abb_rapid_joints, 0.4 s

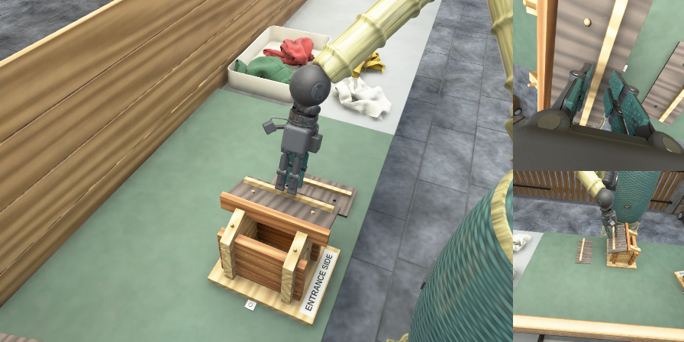R joints 141 37 43 128 -47 -44 47, 548 -59 216, -5 33 -94, 17 -92 -34, 30. Torso joints 613. Base. Camera 231 499 880, 42 -57 -70, -81 -59 -1
MoveAbsJ [141.1,36.8,42.5,128.0,-47.3,-44.1,46.7], vmax, fine, tool0;
g_MoveTo 29.8;
Set_torso [613.2];
Set_base [0.0,0.0,0.0];

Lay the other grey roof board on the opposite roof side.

MoveAbsJ [144.1,41.4,36.4,127.6,-52.3,-50.6,42.8], vmax, fine, tool0;
g_MoveTo 35.8;
Set_base [0.2,0.0,0.0];
